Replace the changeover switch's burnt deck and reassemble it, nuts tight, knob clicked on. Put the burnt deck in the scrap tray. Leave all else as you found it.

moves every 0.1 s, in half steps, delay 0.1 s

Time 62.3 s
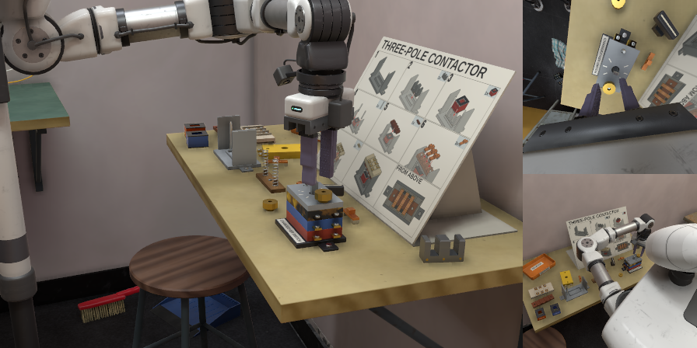C519 R520582483500600500568500573034e485529567

R505532493501510498500
R501522498499502497480
R500510500
R499504502500500500500
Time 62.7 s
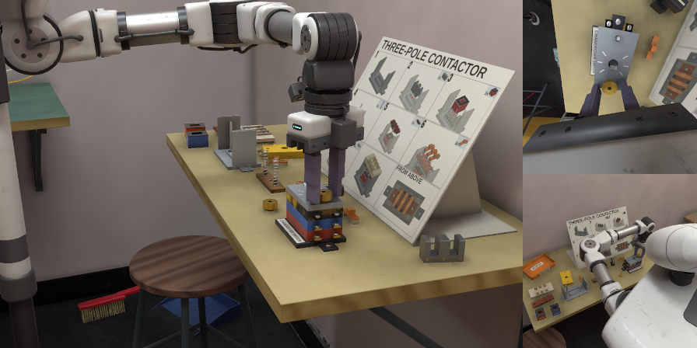C519 R522588481500600500577500564034e486532565

hold
hold
R500500500
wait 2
R500500500500452500500
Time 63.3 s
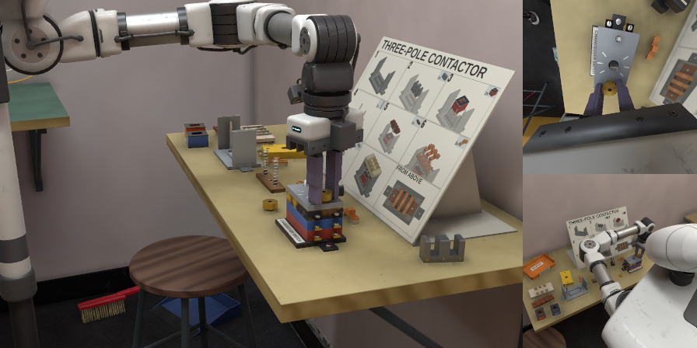C519 R522589481500600500577500564024e486532565

R500500500500406500500
R500500500500386500500
R500500500500384500500e500500500
R500500500499384502500
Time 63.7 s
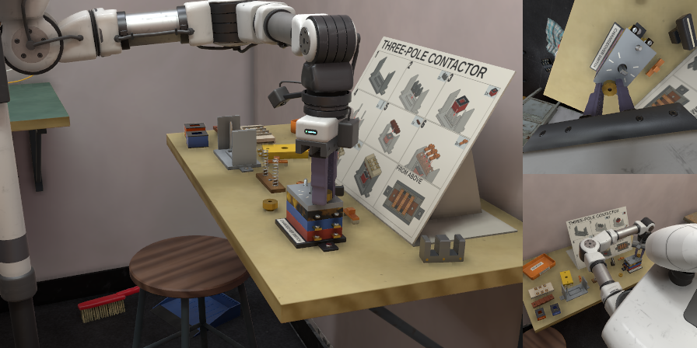C519 R522589481501600500535500594024e486531565

R500500500499384502500
R500500500499384502500
R500500500499382502500
R500500500499382502500
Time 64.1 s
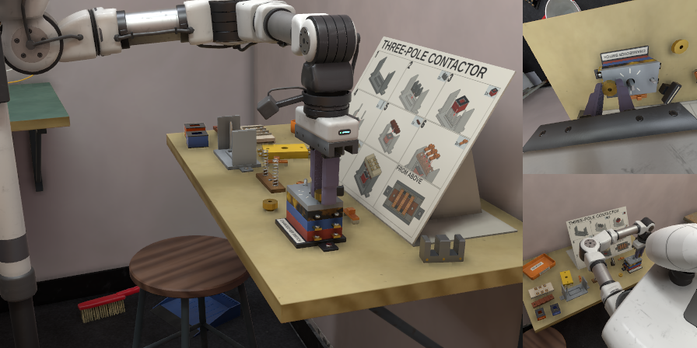C519 R522588481501600500453500589024e486531565

R500500500499384502500
R500500500499384502500
R500500500500384500500e500500500
R501502498500384500500
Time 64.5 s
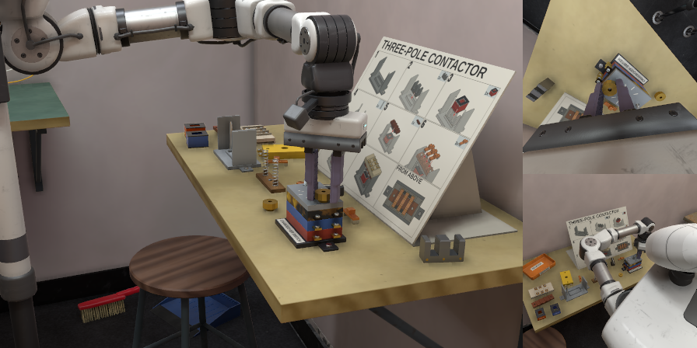C519 R522588481500600500403500524024e486529564

R501502498500384500500
R501502498500384500500
R500502500500384500500
R500502500500384500500
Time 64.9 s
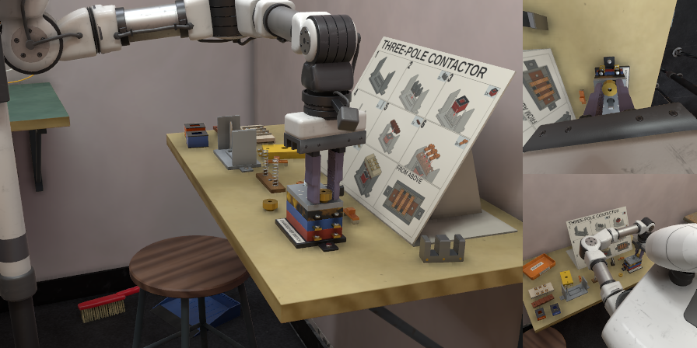C519 R521588481500600500411500453024e486528564

R500502500500384500500
R500502500500382500500
R501502498500382500500
R502502501500384500500
